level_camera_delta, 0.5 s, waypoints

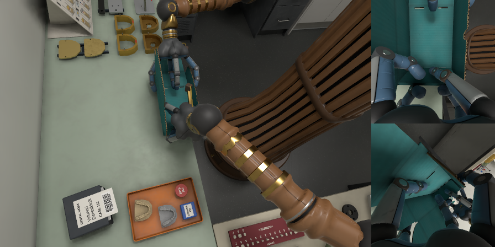R 49 741 493, 17 60 -78, 13 -80 -58, 34, tips 0 -34 178, 79 13 178, 0 20 179, -86 0 180. L 82 737 323, -10 93 36, 58 -24 78, 3, tips 0 -2 177, 35 0 132, 11 -24 118, -26 3 128. Base. Camera 1624, 11 91 40, 99 -12 0

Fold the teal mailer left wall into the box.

R500506503496500499509t500491502i500499500m500500500r504502500 L498494498440500492497t500472477i500500500m490491514r484499519
